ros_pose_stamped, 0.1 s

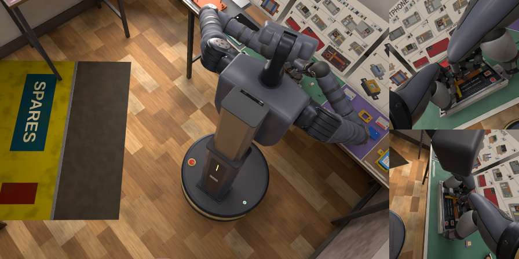R 391 -16 849, -5 2 -100, 65 76 -2, 49, tips 15 3 124, 15 91 126, 6 43 74, -10 40 66, -21 39 59. L 426 54 828, 4 -13 -99, -97 22 -7, 0, tips 17 -38 106, 18 -57 108, 6 -43 74, -10 -40 66, -21 -39 60. Base. Camera -596 -141 2164, 33 22 -92, 62 -79 4
right_pose: {position: {x: 0.3912, y: -0.0158, z: 0.8492}, orientation: {x: -0.345, y: -0.938, z: 0.002, w: 0.028}}
right_gripper: {position: 0.0493}
right_thumb: {thumb_x: 0.0151, thumb_y: 0.0027, thumb_z: 0.1244}
right_index: {index_x: 0.0150, index_y: 0.0908, index_z: 0.1255}
right_middle: {middle_x: 0.0064, middle_y: 0.0431, middle_z: 0.0739}
right_ring: {ring_x: -0.0099, ring_y: 0.0400, ring_z: 0.0660}
right_little: {little_x: -0.0212, little_y: 0.0391, little_z: 0.0593}
left_pose: {position: {x: 0.4258, y: 0.0541, z: 0.8281}, orientation: {x: 0.620, y: -0.782, z: 0.064, w: 0.023}}
left_gripper: {position: 0.0000}
left_thumb: {thumb_x: 0.0173, thumb_y: -0.0377, thumb_z: 0.1057}
left_index: {index_x: 0.0184, index_y: -0.0575, index_z: 0.1078}
left_middle: {middle_x: 0.0059, middle_y: -0.0432, middle_z: 0.0745}
left_ring: {ring_x: -0.0101, ring_y: -0.0404, ring_z: 0.0659}
left_little: {little_x: -0.0210, little_y: -0.0394, little_z: 0.0597}
base: {forward: 0.0000, left: 0.0000, turn_left: 0.000}

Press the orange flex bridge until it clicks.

right_pose: {position: {x: 0.3911, y: -0.0164, z: 0.8485}, orientation: {x: -0.346, y: -0.938, z: 0.008, w: 0.031}}
right_gripper: {position: 0.0499}
right_thumb: {thumb_x: 0.0154, thumb_y: 0.0030, thumb_z: 0.1245}
right_index: {index_x: 0.0156, index_y: 0.0923, index_z: 0.1254}
right_middle: {middle_x: 0.0064, middle_y: 0.0431, middle_z: 0.0737}
right_ring: {ring_x: -0.0099, ring_y: 0.0400, ring_z: 0.0658}
right_little: {little_x: -0.0213, little_y: 0.0395, little_z: 0.0589}
left_pose: {position: {x: 0.4264, y: 0.0541, z: 0.8279}, orientation: {x: 0.620, y: -0.781, z: 0.064, w: 0.022}}
left_thumb: {thumb_x: 0.0173, thumb_y: -0.0372, thumb_z: 0.1066}
left_index: {index_x: 0.0185, index_y: -0.0572, index_z: 0.1067}
left_middle: {middle_x: 0.0058, middle_y: -0.0431, middle_z: 0.0745}
left_ring: {ring_x: -0.0101, ring_y: -0.0403, ring_z: 0.0657}
left_little: {little_x: -0.0214, little_y: -0.0395, little_z: 0.0590}
